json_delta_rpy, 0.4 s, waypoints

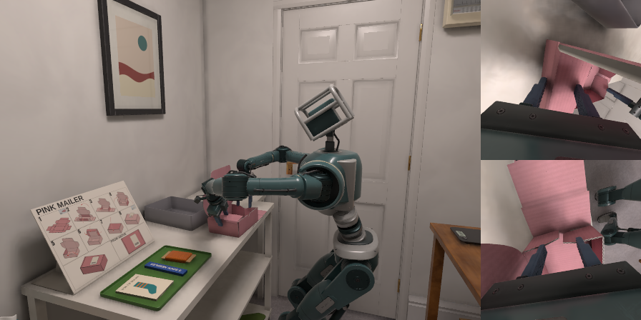R 457 -130 80, 1 0 -100, -100 8 -1, 58. L 481 94 79, -3 -53 -85, -8 -84 53, 54. Base. Camera -57 1318 574, 34 -93 -17, -94 -34 -1

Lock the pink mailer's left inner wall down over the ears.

{"right": {"position": {"x": -0.2, "y": -1.2, "z": -6.8}, "rotation": {"roll": -0.2, "pitch": 0.4, "yaw": -0.1}, "grip": 0.53}, "left": {"position": {"x": -0.7, "y": -14.5, "z": -12.9}, "rotation": {"roll": 18.7, "pitch": -17.6, "yaw": 0.4}}}
